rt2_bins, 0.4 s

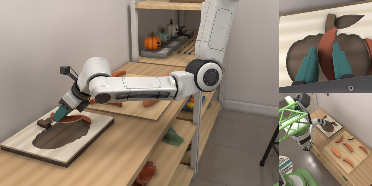R 767 332 91, 68 10 -73, 14 -99 0, 28. Base. Camera 106 981 540, 44 -81 -39, -88 -47 -2

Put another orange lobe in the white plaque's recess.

0 125 192 113 128 129 130 254 128 128 128
